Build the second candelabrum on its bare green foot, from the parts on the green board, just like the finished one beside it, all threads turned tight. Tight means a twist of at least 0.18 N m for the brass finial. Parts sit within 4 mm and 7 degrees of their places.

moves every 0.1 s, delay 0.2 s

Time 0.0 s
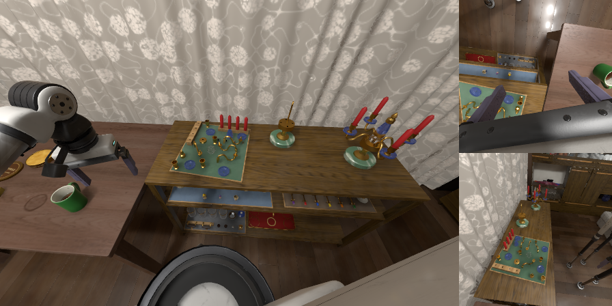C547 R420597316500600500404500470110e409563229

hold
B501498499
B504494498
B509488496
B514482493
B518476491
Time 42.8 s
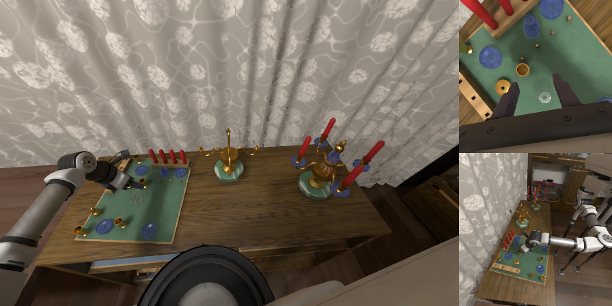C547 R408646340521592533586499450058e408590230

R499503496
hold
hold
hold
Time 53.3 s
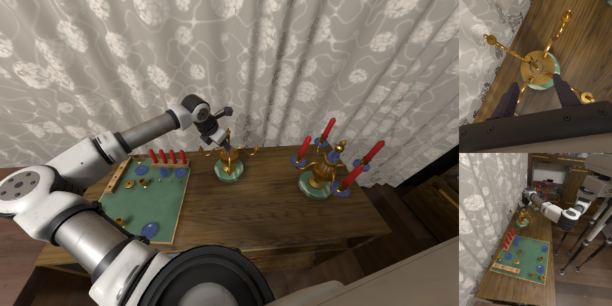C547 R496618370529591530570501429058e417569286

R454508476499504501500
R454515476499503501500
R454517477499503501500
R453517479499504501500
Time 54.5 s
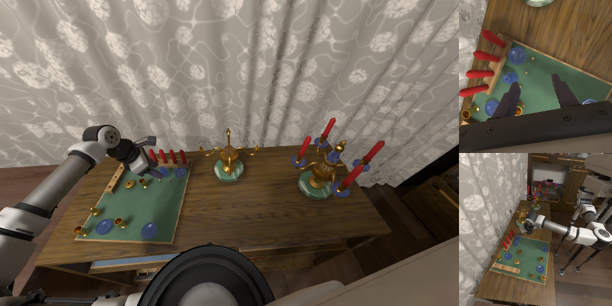C547 R432630346531593522557500418055e406581243

R450518507500504502500
R452522508500504501500
R454526509499503501500
R457530509499503502500
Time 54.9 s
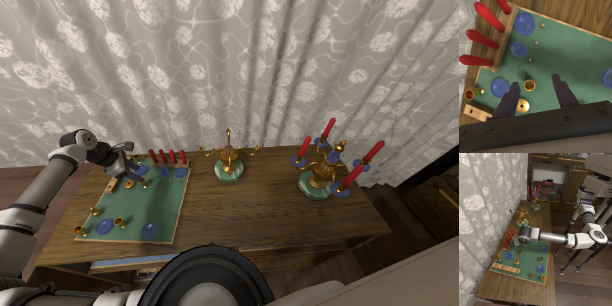C547 R410638349531593519552500414055e406585247

R462533509500503502500
R474531507500502501500
R486526504500501501500
R494515503500501501500
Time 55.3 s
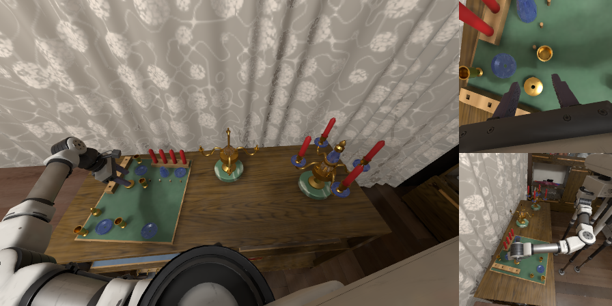C547 R392651352531594517548500412055e408590257

hold
hold
hold
hold
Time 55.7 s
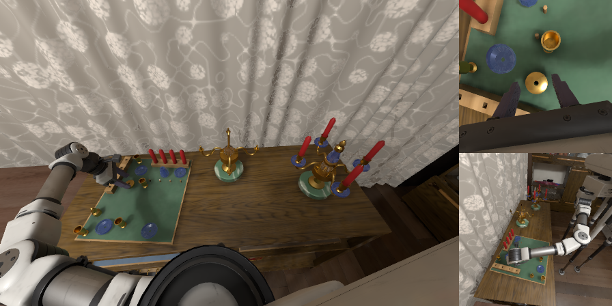C547 R390657353531594516547500411055e409593261

R500506500
R500513501
R501514501
R501511500
R500506500
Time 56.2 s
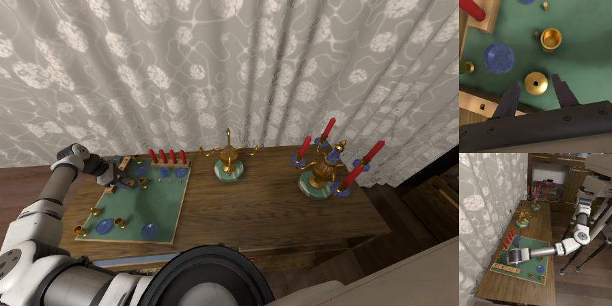C547 R390660353530594516547500412055e409594261

hold
hold
R500500500500500500460
R500500500500500500460
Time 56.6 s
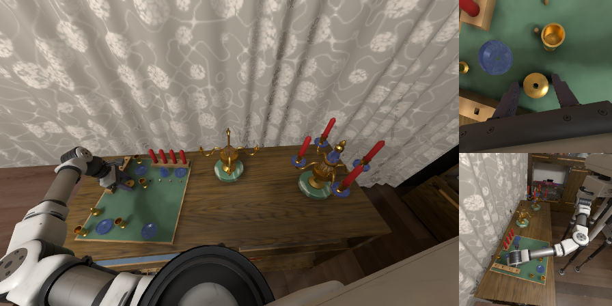C547 R390662353530594516547500412055e409596262

R500500500500500500460
hold
R500500500500500500460
R500500500500500500490
R500500500500500500490
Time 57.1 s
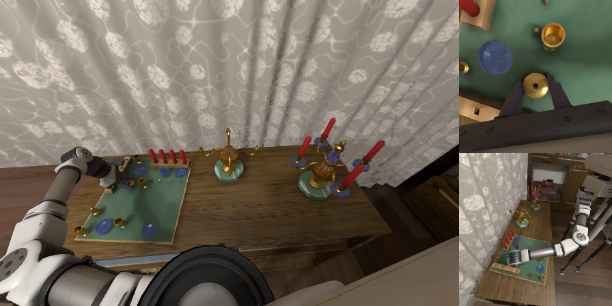C547 R390662353530594516547500412041e409596262

R500500500500500500490
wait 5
R500487500
R502473500
R508461501
R517456503
R528459505499499500500
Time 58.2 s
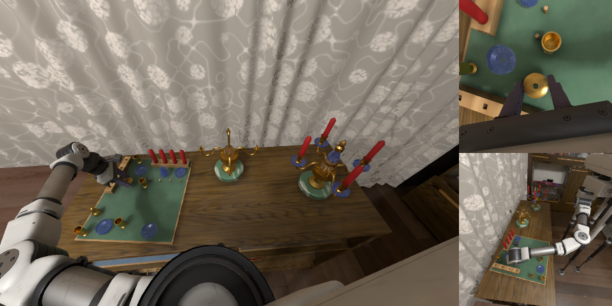C547 R390657353530594516547500412041e409593261

R537466507
R542472508
R544475508
R546477508
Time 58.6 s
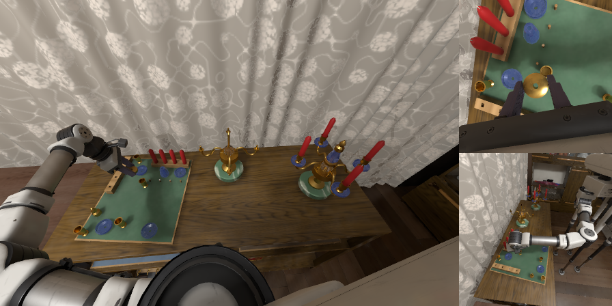C547 R404639356529594516548500412041e407585258

R547478509501499499500
R547479509
R547480508e501492510
R546479509500499500500e502493512
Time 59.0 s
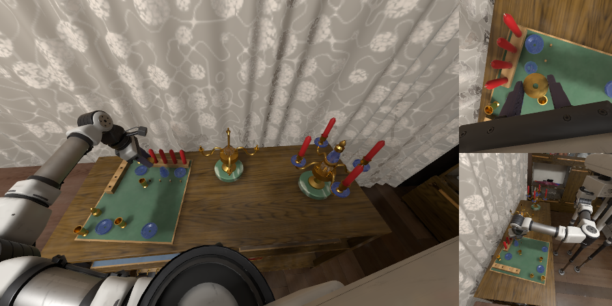C547 R422630359530594517548500412041e407580258

R546479509
R546479508
R547479508
R547479509
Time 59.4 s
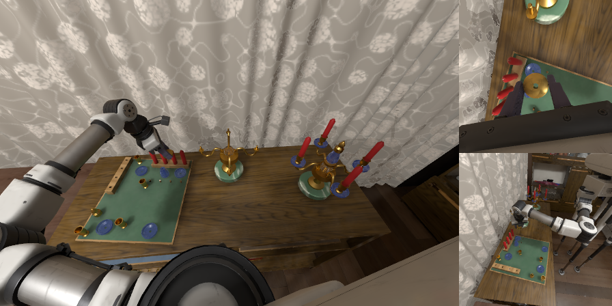C547 R442622363529594517549500413041e408577263

R546479509500499500500
R546479509
R546480508
R546479509500499499500
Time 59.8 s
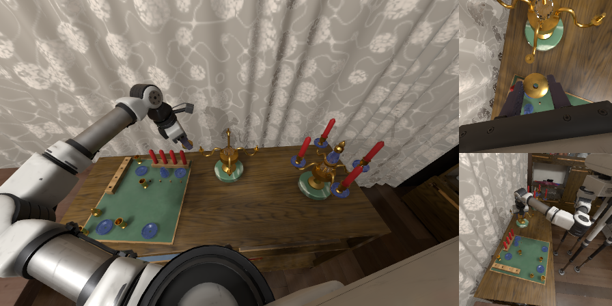C547 R465612367529594517550500414041e411570273

R546479509
R546479509
R544481508
R533492506
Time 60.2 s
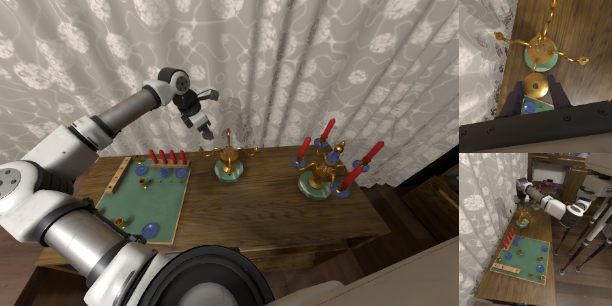C547 R486603370529594517551500414041e417563284

R520503504501499500500
R508505502
R502501500
hold
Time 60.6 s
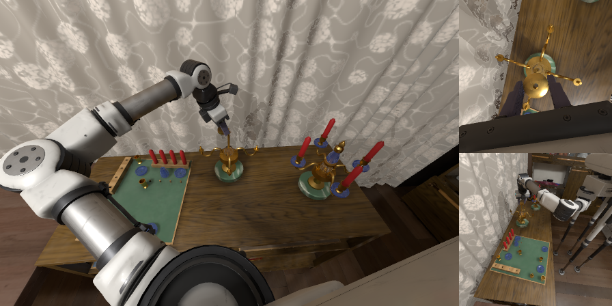C547 R498600372529594518552501414041e422559293

hold
R500500500
R502500501
R504500502
R505500503
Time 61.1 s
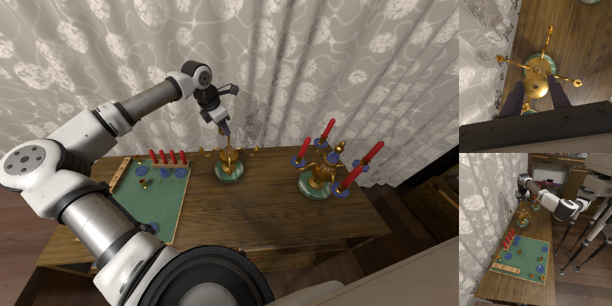C547 R498601372529594518552501414041e422559293

R504500503
R504500502
R504500502
R505500502
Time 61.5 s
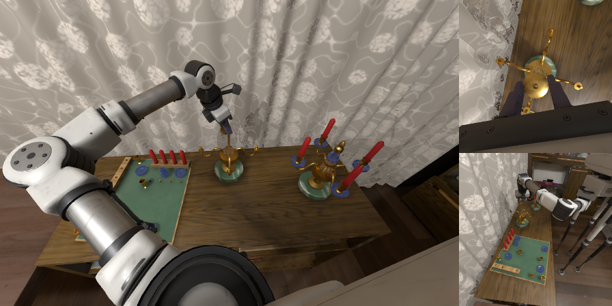C547 R500601374529594518552501414041e424559295

R505500502
R504501502
R503502502
R502503501
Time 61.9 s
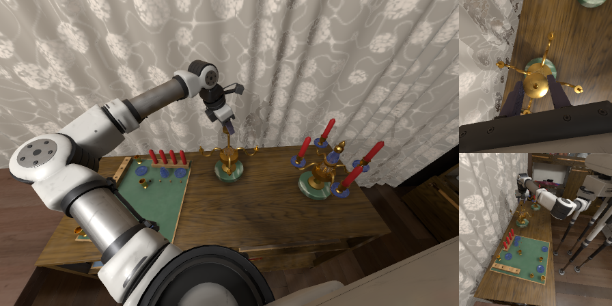C547 R502601375529594518552501414041e425559296

R501504500
R500504500
R500504500
R500505500
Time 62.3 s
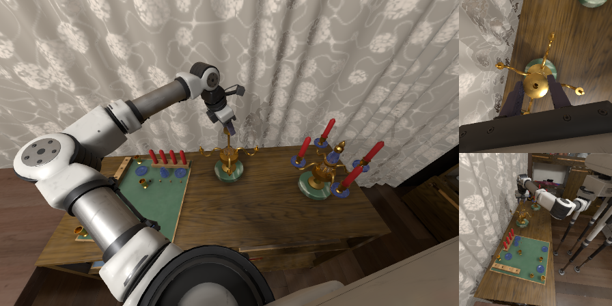C547 R503602375529594518552501414041e425559297

R500504500
R500502500
hold
hold
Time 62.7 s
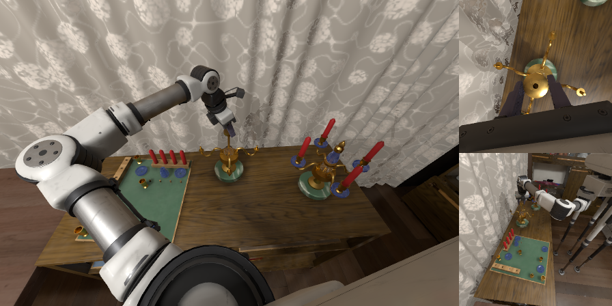C547 R503605375529594518552501414041e425560297

hold
R499510500
R499521500
R500528500
R500529500
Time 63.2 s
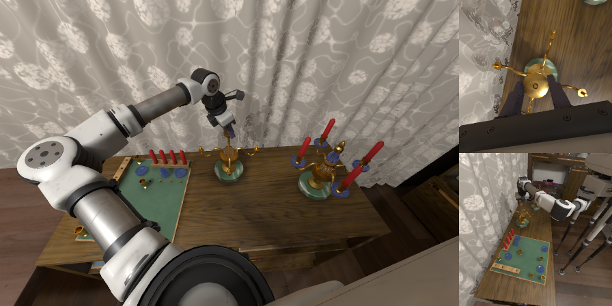C547 R503608375529594518552501414041e425561297

R500527499
R500522499
R500516500
R500511500
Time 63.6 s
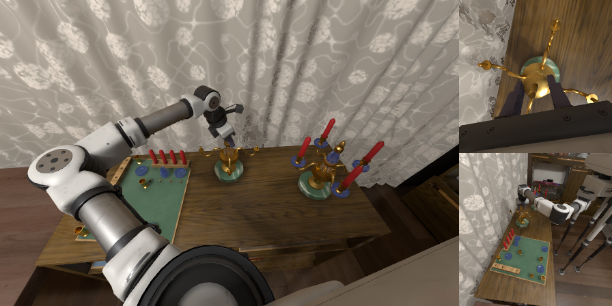C547 R503620375529594518552501414041e424567297

hold
hold
hold
hold
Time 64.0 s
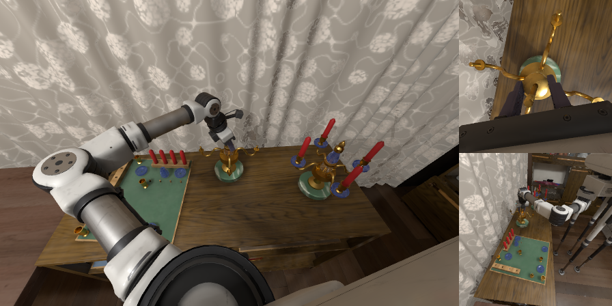C547 R503624375529594518552501414041e424570298

R500500500500500500515
hold
hold
hold
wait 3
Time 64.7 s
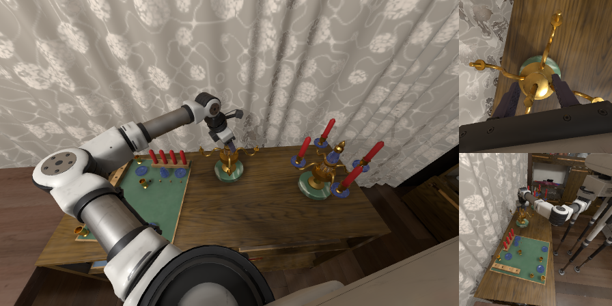C547 R503624375529594518552501414056e424570298

hold
R497488497
R491478493499499500500
R477486482497496502500
R465501471495493504500
R458510468494492504500
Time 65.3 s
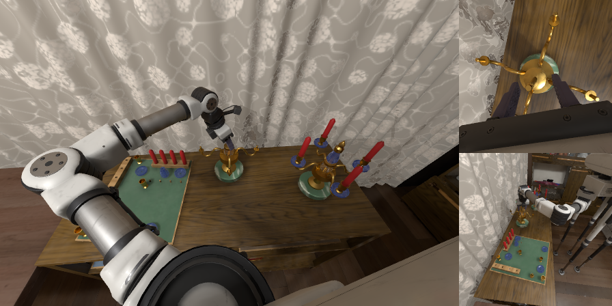C547 R501619374529594518552500415056e423567296

R456514469494492504500
R455517473494492504500
R453519479495492504500
R451520485495492504500
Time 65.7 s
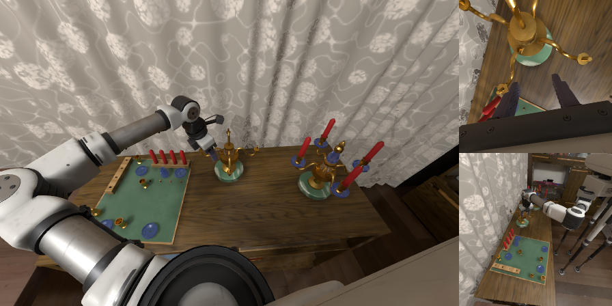C547 R482623359521597513563497422056e415565281

R450521492495492505500
R449521500495492505500
R449520507496492505500
R450518513496492505500
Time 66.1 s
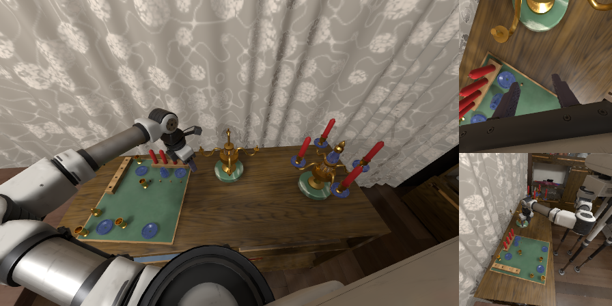C547 R460632354513599508572496431056e410566270

R452518517496492505500
R453518520496492506500
R456518520497492506500
R468519515498494504500
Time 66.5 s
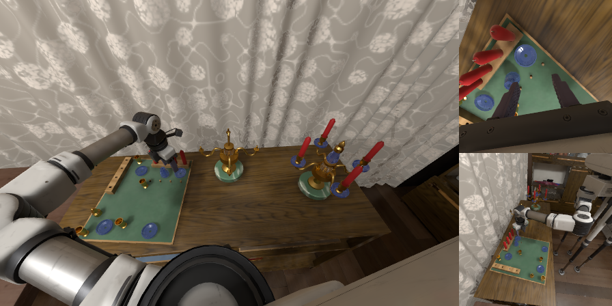C547 R441639359507600504579497439056e411568271

R481518509499497503500
R492511505
hold
hold
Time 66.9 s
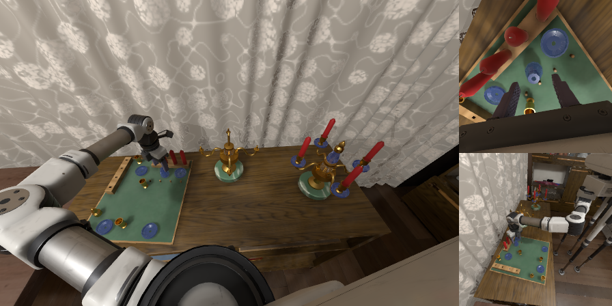C547 R426648366500600500585500447056e412572277

hold
R500511500
R500522501
R500527501
R501527500
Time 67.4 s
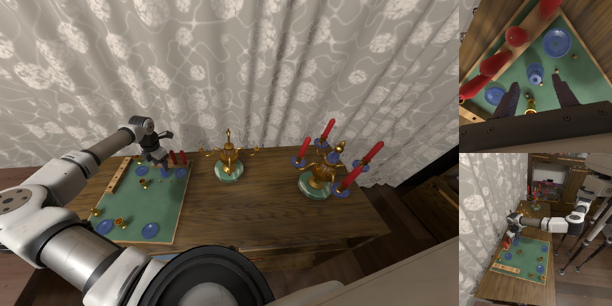C547 R426650366500600500585500447056e412573278

R501523500
R500517500
R500509501
hold
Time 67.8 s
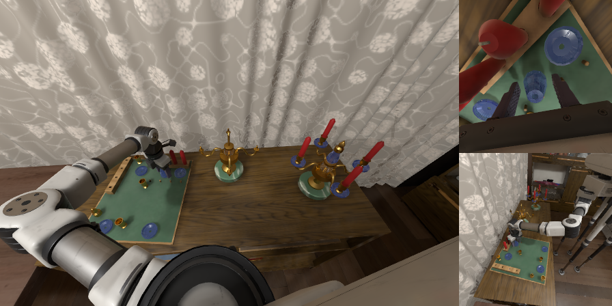C547 R426660366500600500584500447056e413579279

hold
R500500499500500500495
hold
hold
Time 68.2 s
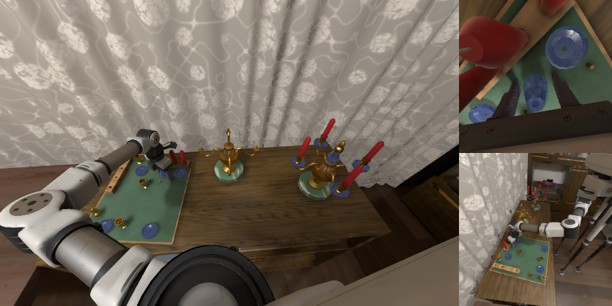C547 R426663366500600500584500447056e413580280

hold
hold
R500499500500500500495
hold
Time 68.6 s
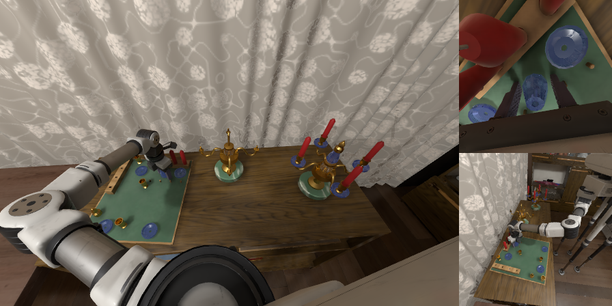C547 R426663366500600500584500447051e413580280

R500500500500500500495
hold
R500500500500500500495
hold
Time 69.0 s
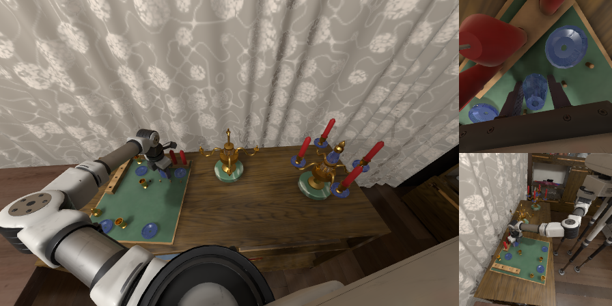C547 R426663366500600500584500447041e413580280

R500500500
hold
R500500500500500500495
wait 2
R501486500
R503471501
R511459501500499500500
R522455501
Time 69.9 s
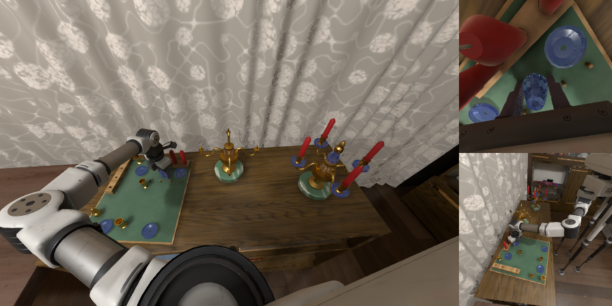C547 R426661366500600500584500446039e413579279

R529454502
R533456503500499500500
R536459503
R539462503
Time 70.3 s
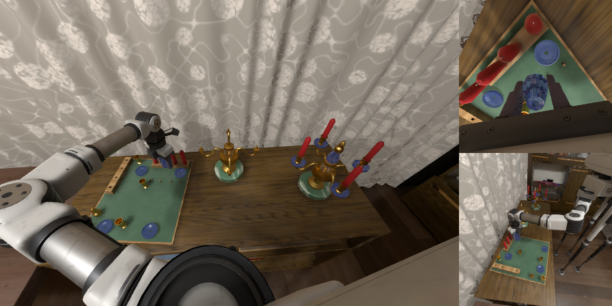C547 R435643367500600500585501447039e414568279

R541464503499499500500
R542466503
R543468503500499499500
R544469503
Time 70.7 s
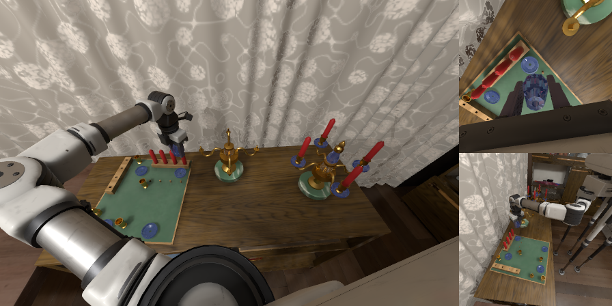C547 R449628368500600501586501448039e417558284

R545470503500499500500
R546470503
R546471503
R546471504500499499500e521491521
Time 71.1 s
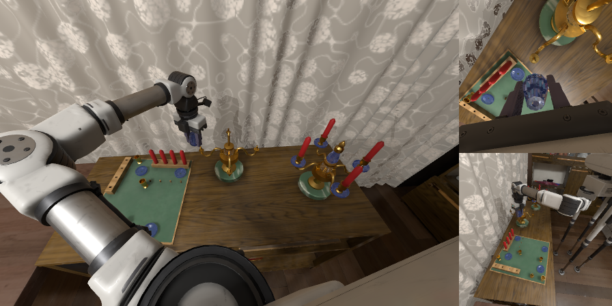C547 R468614369500600500586500450039e424551291

R546472504e520502525
R543476503500499500500e521501524
R530494502e515502517
R517512501
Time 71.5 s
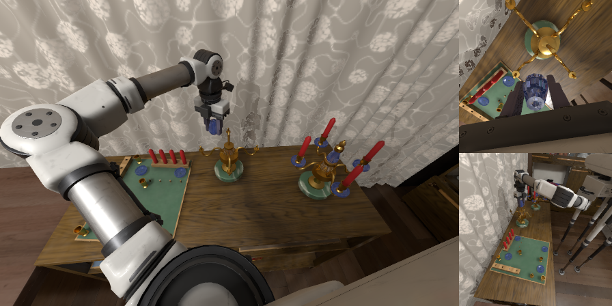C547 R488600370500600500587500451039e433546300

R506513500
R501505500
hold
hold
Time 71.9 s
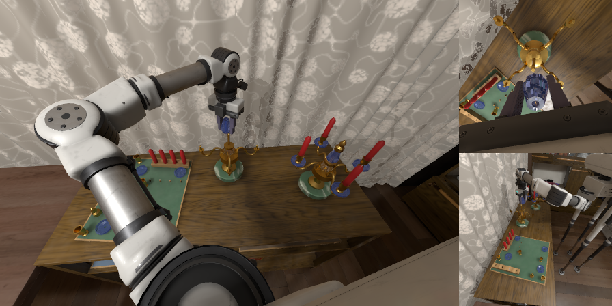C547 R500600371500600500587500451039e437548305

R500500501
R501500503
R502500505
R503500505
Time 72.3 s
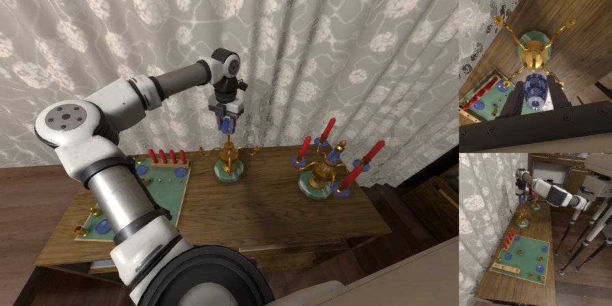C547 R500600371500600500587500451039e437548305

R503500504
R503500504
R502501505
R502502504
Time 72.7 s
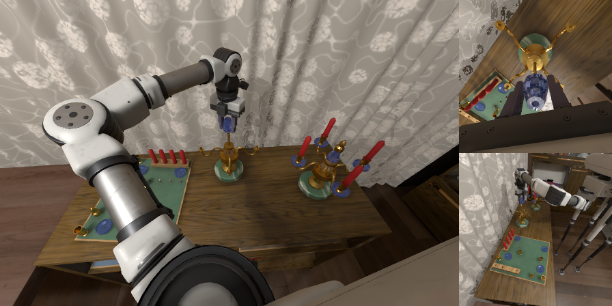C547 R501600373500600500587500451039e438548307

R502503503
R501504501
R500504500
R500504500
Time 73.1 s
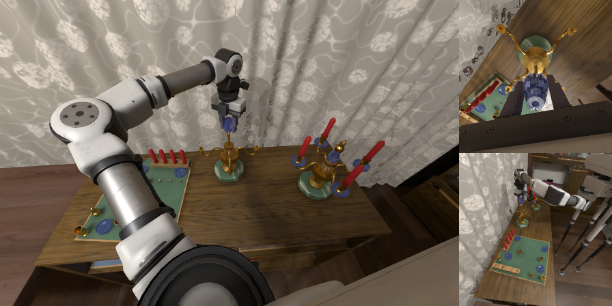C547 R502601375500600500587500451039e440549309

R500504500
R500500500
R500498500
hold
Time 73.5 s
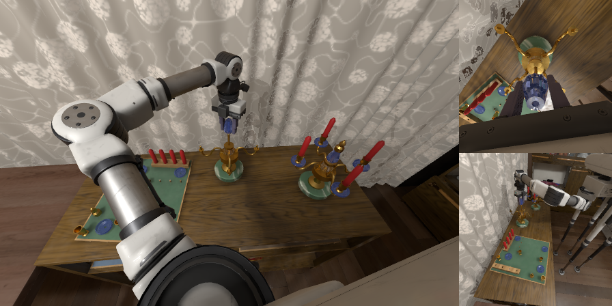C547 R502603375500600500587500451039e439550309

hold
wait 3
R500500499
R500501499
R500502499
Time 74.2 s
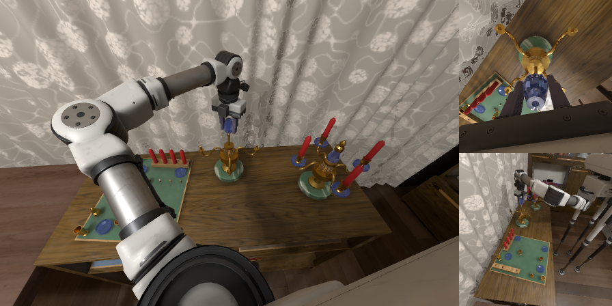C547 R502602375500600500587500451039e439549309

R500502500
R500503500
R500503500
R500502500
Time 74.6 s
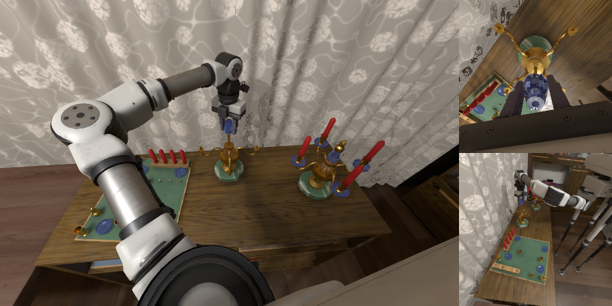C547 R502603374500600500587500451039e439550309

hold
hold
R500512500
R500525500
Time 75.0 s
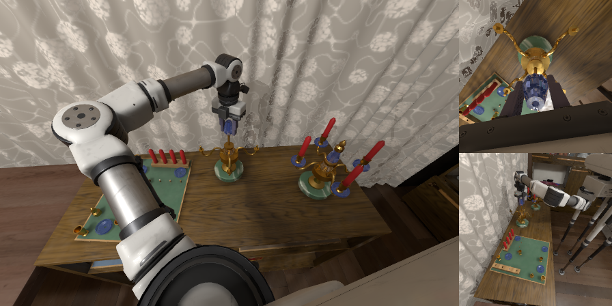C547 R502604374500600500587500451039e439550309

R500531500
R500528500
R500521500
R500514500
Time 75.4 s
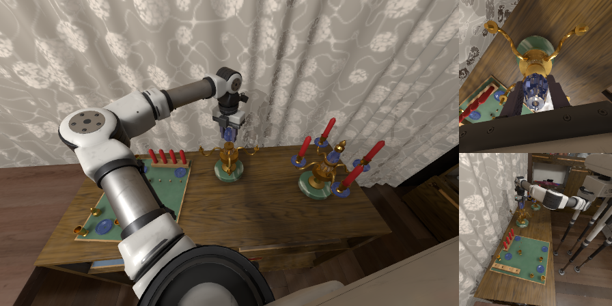C547 R502615374500600500587500451039e438554309

R500507500
hold
hold
R500500500500500500515
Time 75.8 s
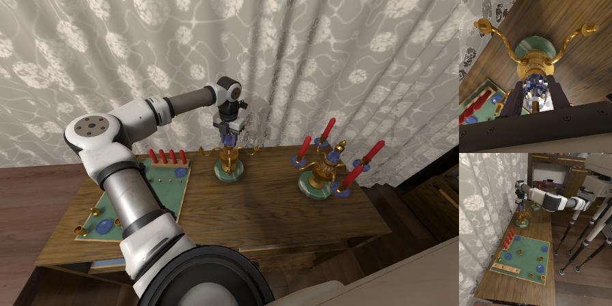C547 R502620374500600500587500451039e438557310

hold
hold
hold
hold
hold
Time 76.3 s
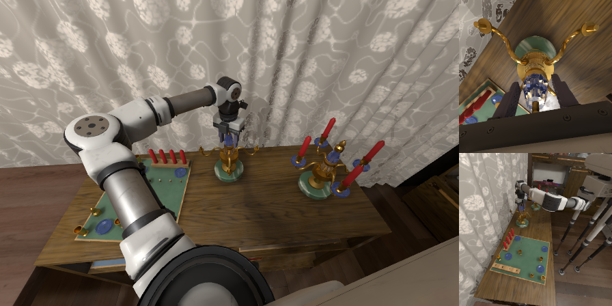C547 R502620374500600500587500451054e438557310

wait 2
R500487499
R498474495
R492473482500498500500
R484480467500496500500
R477493460499496500500
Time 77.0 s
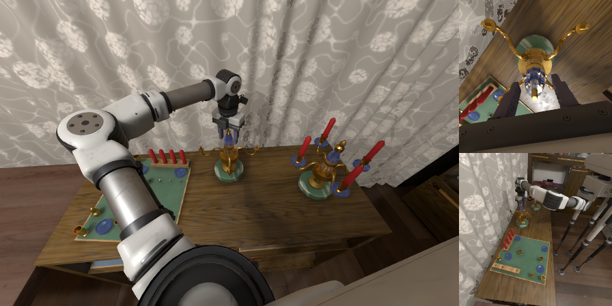C547 R501613373500600500588500452054e437555309

R471504459499496500495
R465511463499495500500
R460512468500495500500
R457512471500495499500
